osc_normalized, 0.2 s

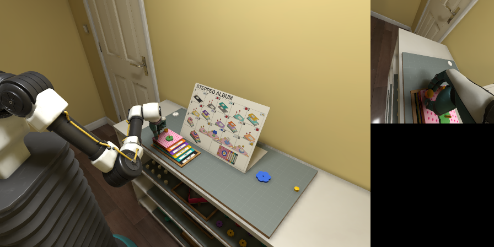R 425 -372 884, -2 -1 -100, 98 18 -2, 26, tips 15 27 124, 23 67 125, 6 68 125, -10 40 65, -22 40 58. Base. Camera -468 -675 1558, 82 14 -56, 11 -99 -8

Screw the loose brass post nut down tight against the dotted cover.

[0.000, 0.000, -0.002, 0.000, 0.002, 0.546, 0.47, 0.000, 0.000, 0.000, 0.000, 0.000, 0.000, 0.000, 0.000, 0.000, 0.000, 0.000, 0.000, 0.006, -0.006, 0.004, 0.000, 0.000, 0.000]
